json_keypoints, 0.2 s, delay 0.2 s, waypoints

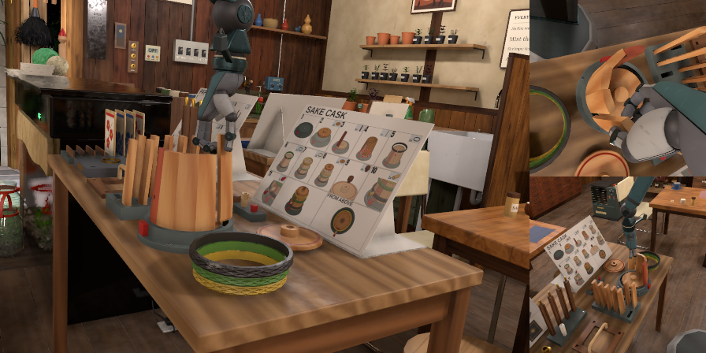R 535 168 196, 44 -41 -80, -59 54 -60, 6, tips 19 59 116, 23 79 99, 3 81 105. Base. Camera 360 -691 323, 26 94 -20, 96 -25 9
{"arm": {"points": [482.1, 217.0, 291.6, 542.6, 161.0, 203.5, 527.3, 175.0, 187.9], "thumb": [19.4, 58.8, 115.8], "index": [22.8, 78.8, 99.3], "middle": [3.5, 80.7, 104.7]}, "base": [0.0, 0.0, 0.000]}

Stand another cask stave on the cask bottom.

{"arm": {"points": [476.7, 218.4, 289.4, 535.2, 163.6, 199.6, 523.5, 174.4, 187.5], "thumb": [20.1, 64.0, 112.7], "index": [22.8, 77.3, 99.4], "middle": [3.5, 80.3, 104.8]}, "base": [0.1, 0.0, -0.001]}
